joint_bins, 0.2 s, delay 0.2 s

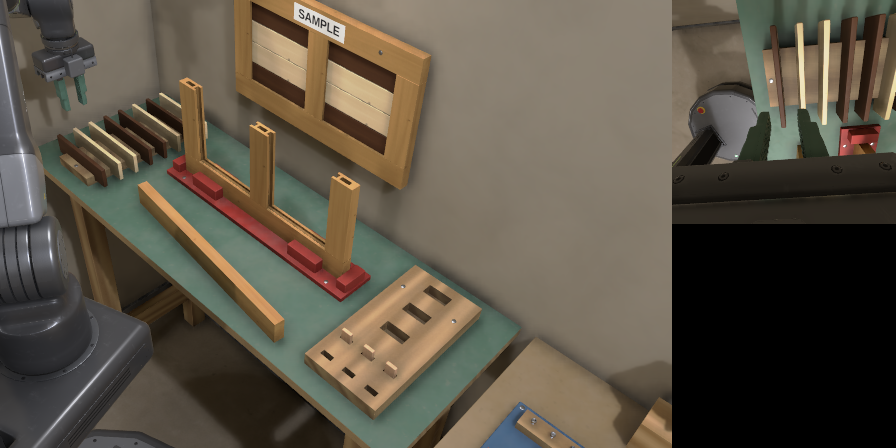R joints -40 40 76 0 64 -31, 516 296 182, 0 -1 -100, 94 -33 0, 28. Torso joints 471. Base. Camera -413 -644 973, 70 25 -66, 40 -91 8

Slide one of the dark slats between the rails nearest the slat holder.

126 141 129 128 114 130 64 128 128 128 128
